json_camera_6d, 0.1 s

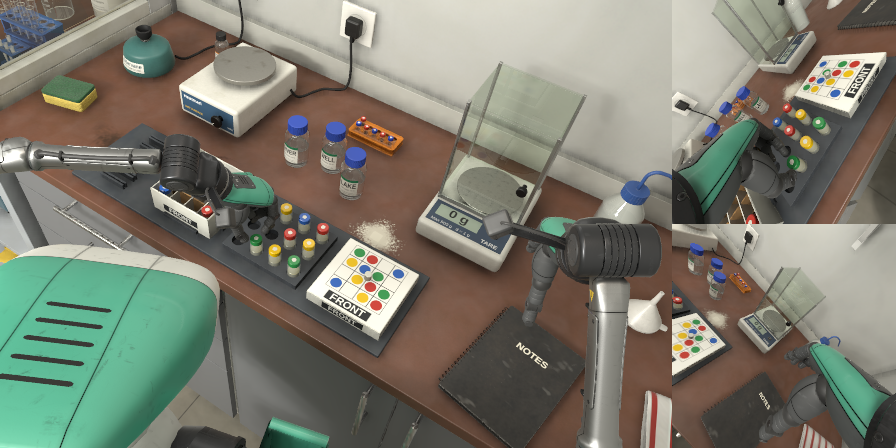R 258 73 741, -7 65 76, 30 -71 64, 96, tips 15 -12 123, 21 106 124, 4 106 125, -13 107 122, -28 104 102. L -139 14 976, -9 65 75, -84 36 -41, 12, tips 15 -28 124, 15 -66 125, 7 -43 73, -10 -40 66, -21 -39 59. Base. Camera 1724, 8 -65 -76
{"right": {"position": [0.258, 0.073, 0.741], "rotation": [-0.951, -0.275, 0.143, 0.301, -0.709, 0.638], "gripper": 0.096, "thumb": [0.015, -0.012, 0.123], "index": [0.021, 0.106, 0.124], "middle": [0.004, 0.106, 0.125], "ring": [-0.013, 0.107, 0.122], "little": [-0.028, 0.104, 0.102]}, "left": {"position": [-0.139, 0.014, 0.976], "rotation": [0.540, 0.669, -0.511, -0.837, 0.361, -0.412], "gripper": 0.012, "thumb": [0.015, -0.028, 0.124], "index": [0.015, -0.066, 0.125], "middle": [0.007, -0.043, 0.073], "ring": [-0.010, -0.040, 0.066], "little": [-0.021, -0.039, 0.059]}, "base": [0.000, 0.000, 0.000]}

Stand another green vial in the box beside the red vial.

{"right": {"position": [0.257, 0.072, 0.741], "rotation": [-0.951, -0.274, 0.144, 0.301, -0.708, 0.639], "gripper": 0.096, "thumb": [0.015, -0.012, 0.123], "index": [0.021, 0.106, 0.124], "middle": [0.004, 0.106, 0.125], "ring": [-0.013, 0.107, 0.122], "little": [-0.028, 0.104, 0.102]}, "left": {"position": [-0.140, 0.018, 0.982], "rotation": [0.547, 0.665, -0.508, -0.833, 0.371, -0.411], "gripper": 0.012, "thumb": [0.015, -0.028, 0.124], "index": [0.015, -0.066, 0.125], "middle": [0.007, -0.043, 0.073], "ring": [-0.010, -0.041, 0.066], "little": [-0.021, -0.039, 0.059]}, "base": [0.000, 0.000, 0.000]}
